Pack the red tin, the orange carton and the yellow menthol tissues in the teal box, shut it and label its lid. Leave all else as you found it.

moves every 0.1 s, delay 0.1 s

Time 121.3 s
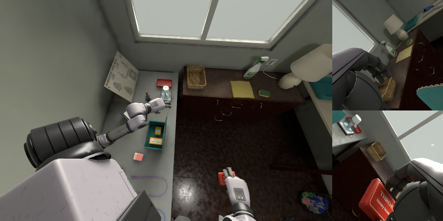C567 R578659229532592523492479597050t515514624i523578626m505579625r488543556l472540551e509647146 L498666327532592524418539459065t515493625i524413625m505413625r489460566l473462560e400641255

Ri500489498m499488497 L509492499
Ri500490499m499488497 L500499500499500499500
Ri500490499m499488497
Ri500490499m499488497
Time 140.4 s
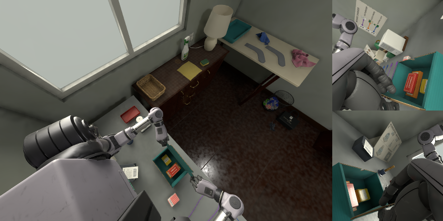C566 R553703220476587543406468511005t514535623i521549623m505562625r489540564l473538558e527650154 L503703279539587469503532595016t515472624i521446626m505435625r489460566l473462560e433650263

Rt504518493i499492497m500484493r500500497l500500498 Lt502477493i499509495m500511496r500500497l500500497
Rt504519493r500500497l500500498 Lt502481493r500500497
R494500498501502503500i499491497r500501497l500500498 L496500494497499500500t503484494m500510496r500500497l500500498
R482500493503505508500t505520492i499491496m500485493r500501497l500501498 L490500484492496499500t503484494i499507497m500510496r500500497l500500498
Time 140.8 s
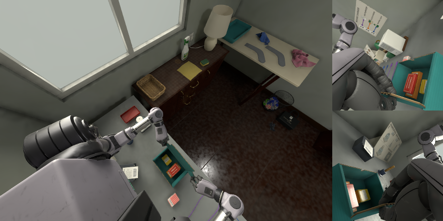C566 R553703220476587543406468511002t514536623i520548623m505559625r489540560l473538555e527650154 L503703279539587469503532595004t514464622i521451623m505438624r489460563l473462557e433650263

R474501492504509511500 L487501476489491498500t503482494i499509497m500511496r500500497l500500498
R474501496505513509500t504522492i499491496m500489496r500501498l500501498 L491501475490487497500t503481493i499510497r500499497l500500498
R478501501505516506500 L498500478493484496500t503481493i499511496r500499497l500500498
R481501504505517504500t503520492i499487494m500493496r500501499l500501498 L501500480496483496500t503481493i499514494m500506498l500499498
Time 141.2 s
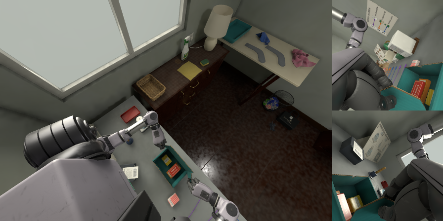C566 R545703218471582549412457519000t515537623i521549624m505554624r488541557l473539553e523647145 L499703271544582464494543590000t515462622i521451624m505444623r488459559l473462555e424648260

R482501506505518503500 L503500481496482495500
R485500508506518503500t502519492i499484492m500494496l500501499 L505500483496482494500i499515493m500503499r500499499l500499498
R485501508507518502500 L506501484497482494500
R486502508507516502500m500496498r500501500 L505502484497483493500
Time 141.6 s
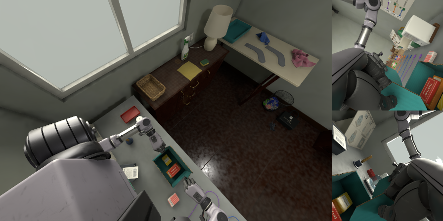C566 R538703220481578560421452538000t516537623i521551625m505553623r488542556l472540551e514644136 L500703264557578472475548584000t516463623i521450625m505447623r488458557l473461553e414645252

R484506502507512500500 L499506483498488493500t502479492i499517492m500501500r500499499l500499499
R481512493507506498500t501520492i499484493m500497499 L489512482501494493500
R478518485506501496500 L483518481503499493500
R479523483506499495500 L481523482503501493500
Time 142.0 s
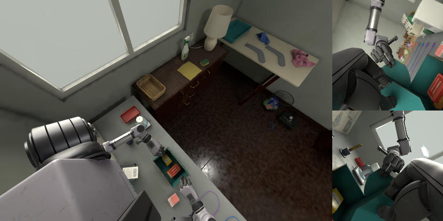C566 R532705220494573568428449547000t515537623i521552625m505552623r488543556l472540551e505640131 L499705259567573483464550579001t515463623i521448626m505447623r488457556l472460551e407641244

R481527484506497495500i498480491m500498499 L482527485504503493500
R484530485506496494500 L483531487504504493500
R490524490505496495500t507519493i498480490 L488525491503504494500t509481493m500501499l500499500
R495513495 L495514496
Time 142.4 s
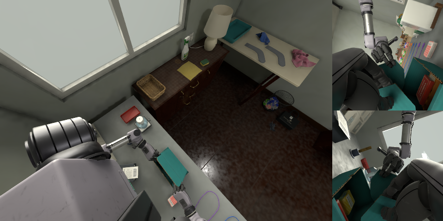C566 R525715214499567574423452542000t510538622i521552625m505552624r488543556l472540551e502639130 L492715253573567488470548583000t510462622i521447626m505446623r488457556l472460551e406639242

Rt510519494i499481491
Lt512482493
hold
Rt510514495i499486493m500501500 Lt506491498i499510497m500501500
Rt510509497i499488495m500502501 Lt499500500i500501500m500501500
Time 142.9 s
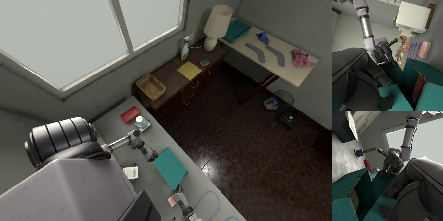C566 R524718212500566576421453540000t511537623i521552625m505553624r488543556l472540551e503639131 L490718252575565488472547584000t510461622i521447626m505446623r488457556l472459551e406640243

Rt509507498i499490496m500503501 Lt499501500i500501499m500499500
Rt506504499i499492497m500499499 Li500502499
Rt504503500i499493498m500499499 Lt501501500i500501499m500498500
Rt503503500i499494498 L501500500500501500500i500500499
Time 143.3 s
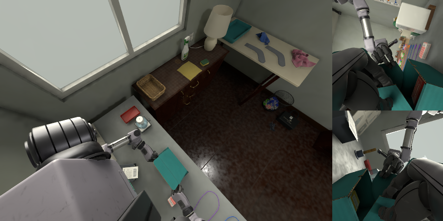C566 R524718212499566575421453540003t514536623i521552625m505554624r488543556l472540551e503639131 L490718252574566487473548584004t508463622i521445626m505444623r488457556l472459551e407640243

Rt503503500m500501501r500499501l500500501 Lt501505500i500496499m500495500
Rt502503500i500495498 Lt504511502i501486500m500490501r500502504l500502504
Rr500499502l500499502 Lt506517502i501484500m500487501r500501505l500501504
Rt502502499m500501500 Lt505515502i501486500m500487502r500501505l500501504
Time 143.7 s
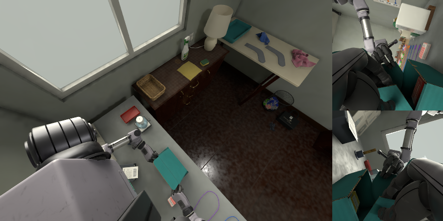C566 R524718212498566575421453539004t514535624i521552626m505555624r488542557l472540552e503639132 L491718252574566486473547584020t511471623i522436626m505436624r488458558l472461553e407640243

Rr500499502l500499502 Lt502512501i501490500m500488501r500501505l500501504
Rt502502500 Li501493500m500492500r500501505l500501504
Lt500502500r500501504l500501503
Ri500496499r500500501
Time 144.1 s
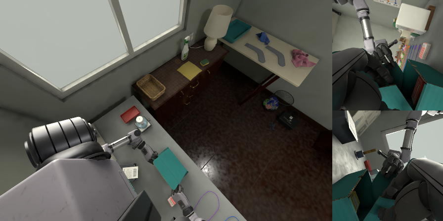C566 R524718212498566575421453539005t514534624i521552625m505555624r488541559l473539554e503640132 L491718252574566486473548584048t514486625i523423625m505423625r489459565l473462558e407640243

hold
Rl500500501
L494500496
L485500488500499500500
L476496488500498500500
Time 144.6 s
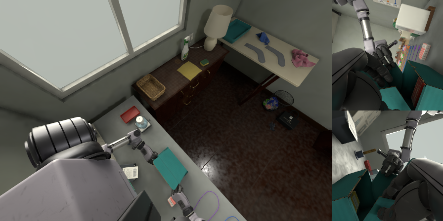C566 R524718212498566575421453539005t515534624i521553626m505556624r488541560l473539555e503640132 L489718251574566486473547584048t514485624i523422625m505422625r489460566l473462559e407640243

L470489497
L466483509
L464479516
L473481515496500502500t501495500i500504500m500503500
